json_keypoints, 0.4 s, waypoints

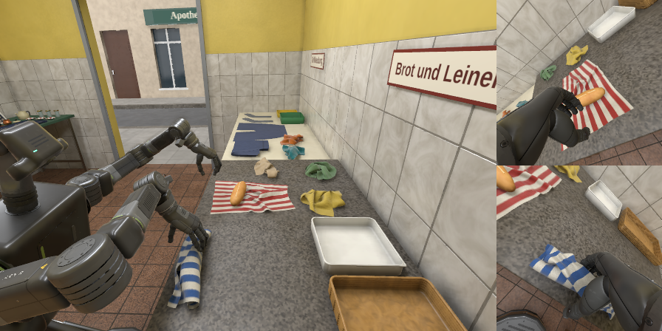R 441 74 66, -17 0 -99, 98 -4 -17, 85, tips 15 -3 125, 21 97 125, 4 97 125, -13 97 122, -27 95 107. L 480 419 143, 0 0 -100, -100 -1 0, 35, tips 15 -22 124, 21 -72 125, 4 -72 125, -12 -72 122, -27 -75 109. Base. Camera 635 -550 604, 2 91 -41, 100 -3 -3
{"right": {"points": [461.2, 73.9, 183.8, 389.0, 76.4, 74.5, 492.5, 72.4, 56.5], "thumb": [14.9, -3.5, 124.5], "index": [21.0, 96.7, 125.4], "middle": [3.8, 96.6, 125.4], "ring": [-12.6, 97.4, 121.9], "little": [-27.3, 95.4, 106.8]}, "left": {"points": [480.6, 418.7, 263.3, 452.7, 419.1, 143.3, 507.9, 419.4, 143.2], "thumb": [15.3, -21.6, 124.4], "index": [21.1, -71.5, 124.9], "middle": [3.7, -72.2, 124.9], "ring": [-12.5, -72.0, 121.9], "little": [-27.4, -74.8, 109.0]}, "base": [0.0, 0.0, 0.000]}

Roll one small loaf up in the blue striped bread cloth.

{"right": {"points": [428.7, 75.3, 193.9, 356.1, 77.1, 84.8, 459.6, 73.9, 66.6], "thumb": [15.0, -3.5, 124.5], "index": [20.9, 97.1, 125.3], "middle": [3.9, 96.8, 125.4], "ring": [-12.5, 97.6, 121.8], "little": [-27.8, 97.4, 105.6]}, "left": {"points": [480.6, 418.8, 263.1, 452.6, 419.2, 143.2, 508.1, 419.5, 143.1], "thumb": [15.3, -21.0, 124.4], "index": [21.1, -71.6, 124.9], "middle": [3.7, -72.3, 124.9], "ring": [-12.5, -72.1, 121.9], "little": [-27.3, -74.9, 108.9]}, "base": [-0.2, -0.1, 0.000]}
